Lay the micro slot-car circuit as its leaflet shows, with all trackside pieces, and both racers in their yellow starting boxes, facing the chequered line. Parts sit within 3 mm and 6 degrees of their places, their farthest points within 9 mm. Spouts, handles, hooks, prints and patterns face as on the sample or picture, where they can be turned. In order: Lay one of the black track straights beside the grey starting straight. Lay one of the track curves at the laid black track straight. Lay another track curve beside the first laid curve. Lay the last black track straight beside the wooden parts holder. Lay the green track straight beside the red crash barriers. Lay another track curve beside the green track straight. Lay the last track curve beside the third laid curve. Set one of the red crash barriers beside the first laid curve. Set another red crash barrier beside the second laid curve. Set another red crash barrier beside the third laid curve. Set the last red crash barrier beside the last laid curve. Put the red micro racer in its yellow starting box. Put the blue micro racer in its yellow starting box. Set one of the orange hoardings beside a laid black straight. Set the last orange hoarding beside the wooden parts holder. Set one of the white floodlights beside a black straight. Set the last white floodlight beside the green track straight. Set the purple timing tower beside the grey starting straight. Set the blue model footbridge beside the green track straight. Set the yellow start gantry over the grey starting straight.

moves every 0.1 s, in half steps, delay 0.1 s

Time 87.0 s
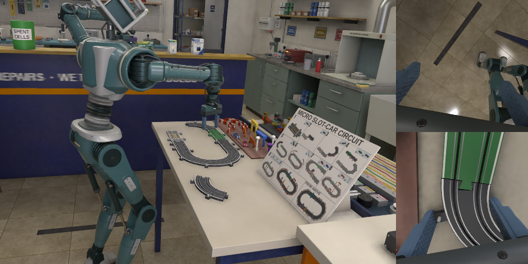C519 R526646695500600501420500440073e521563626 L390569776501600500565500424110e329511732

R499516497
R499508497
R499504497
R499502497
hold
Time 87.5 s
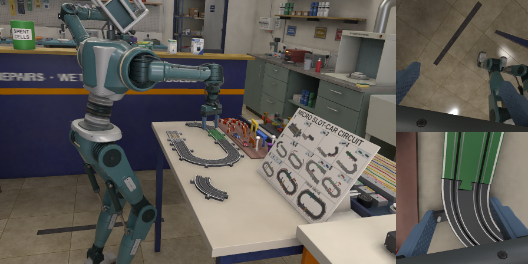C519 R526646695500600501420500441073e521562625 L390569776501600500565500424110e329511732

hold
hold
R500502500
R499502502
hold
R499502502498502499510
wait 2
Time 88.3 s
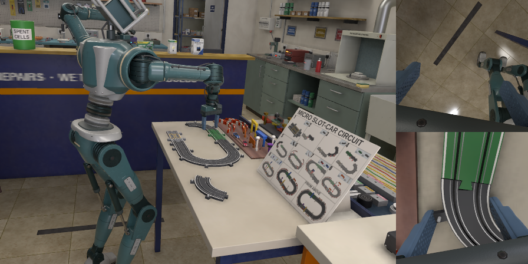C519 R526647695500600500419500441082e521562626 L390569776501600500565500424110e329511732

hold
hold
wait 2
R501476498500498500500
R500452494500496500500
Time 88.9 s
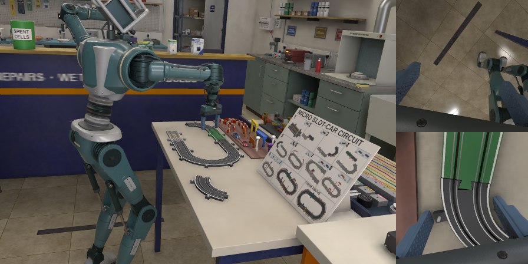C519 R526646695500600500419500441083e521562625 L390569776501600500565500424110e329511732

R498436473500484500500
R495438448500472500488
R496456427500466500500
R494478415499462502500
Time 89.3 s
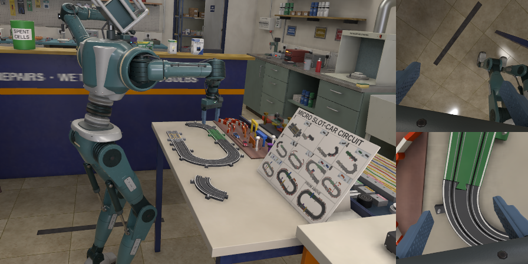C519 R525634687501600500428501430083e523554614 L390569776501600500565500424110e329511732

R493494413499460502500
R493498413500462500500
R493500413500462500500
R493500413500462500500
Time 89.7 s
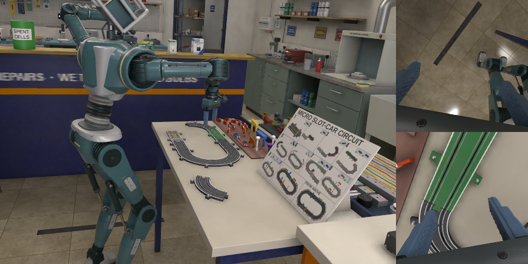C519 R524632669500600501451501413071e524553595 L390569776501600500565500424110e329511732

R493500413499462502500e486492419
R495500413498462499500e481496414
R495500412498462499500e475504414
R493502411500462500500e469506414
